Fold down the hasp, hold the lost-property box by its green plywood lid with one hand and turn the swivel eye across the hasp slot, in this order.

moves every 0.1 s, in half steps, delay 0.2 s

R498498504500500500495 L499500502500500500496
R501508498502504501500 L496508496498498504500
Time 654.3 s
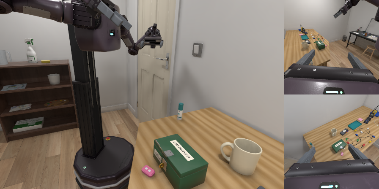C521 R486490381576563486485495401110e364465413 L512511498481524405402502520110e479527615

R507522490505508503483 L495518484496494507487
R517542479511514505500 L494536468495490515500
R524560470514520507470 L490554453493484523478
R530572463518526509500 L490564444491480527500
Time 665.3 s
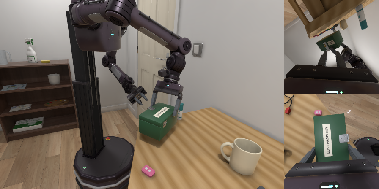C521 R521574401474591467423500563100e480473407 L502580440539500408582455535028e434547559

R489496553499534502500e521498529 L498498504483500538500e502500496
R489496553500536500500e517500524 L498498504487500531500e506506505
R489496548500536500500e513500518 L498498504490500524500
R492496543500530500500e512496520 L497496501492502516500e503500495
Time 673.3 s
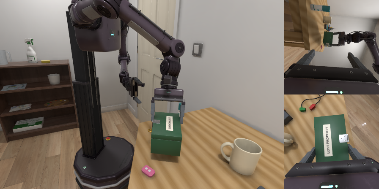C521 R524576377497590456400501509100e468470396 L497573454539501408500400499110e459546589

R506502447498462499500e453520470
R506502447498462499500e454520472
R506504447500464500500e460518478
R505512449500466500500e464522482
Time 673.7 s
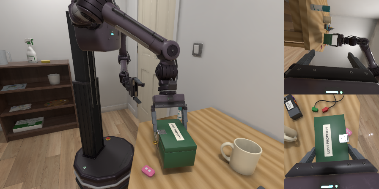C521 R526577365510589456402502480100e456474389 L497573454539501408500400499110e459546589

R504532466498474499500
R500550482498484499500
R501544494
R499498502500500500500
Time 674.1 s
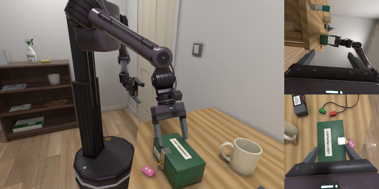C521 R528582356519589458408502462088e452478387 L497573454539501408500400499110e459546589

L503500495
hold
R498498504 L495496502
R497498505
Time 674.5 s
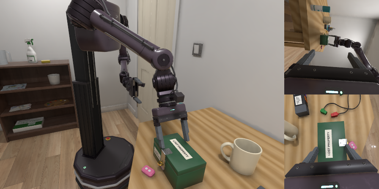C521 R528582356518589458408501462088e452478387 L497573453539501408500400499110e459546589

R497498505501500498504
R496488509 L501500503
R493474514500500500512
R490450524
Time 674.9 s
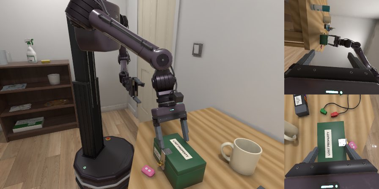C521 R527581357519589458408502462088e451478387 L497573454539501408500400499110e459546589

R486434533500500500514
R482426536
R482428536500502500503
R488444528 L499498502
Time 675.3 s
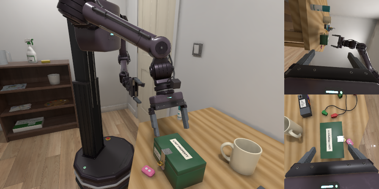C521 R525569362519589458408502462107e445473385 L497573454539501408500400499110e459546589

R493462519500500500500
R495478511
hold
hold
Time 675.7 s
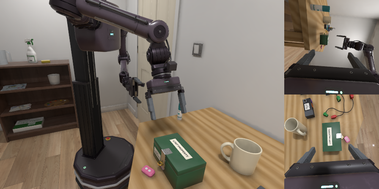C521 R523560367519589458408502462110e442471384 L497573454539501408500400499110e459546589

hold
hold
hold
hold
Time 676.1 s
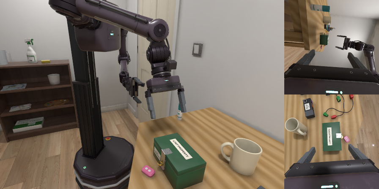C521 R523560367519589458408502462110e442471384 L497573454539501408500400499110e459546589

hold
hold
hold
hold
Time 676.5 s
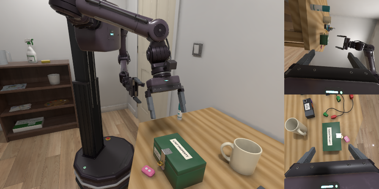C521 R523560367519589458408502462110e442471384 L497573454539501408500400499110e459546589

done
